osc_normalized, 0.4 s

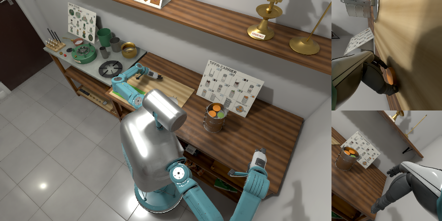R 382 -360 417, 23 13 -97, 84 48 26, 96, tips 15 -12 123, 21 106 124, 4 106 125. L 364 682 23, 59 37 -72, -53 85 1, 41, tips 15 -8 124, 15 -85 125, 6 -43 74. Base. Camera -64 -475 1296, 21 52 -83, 90 -44 -5

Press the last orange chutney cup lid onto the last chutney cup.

[0.000, 0.000, 0.000, 0.000, 0.000, 0.000, -1.00, 0.000, 0.000, 0.000, 0.000, 0.000, 0.000, 0.000, 0.000, 0.000, 0.003, 0.002, -0.003, 0.000, 0.000, 0.000, 0.23, -0.001, -0.032, 0.000, 0.000, 0.033, 0.000, 0.000, 0.000, 0.000, 0.000, 0.000, 0.000]
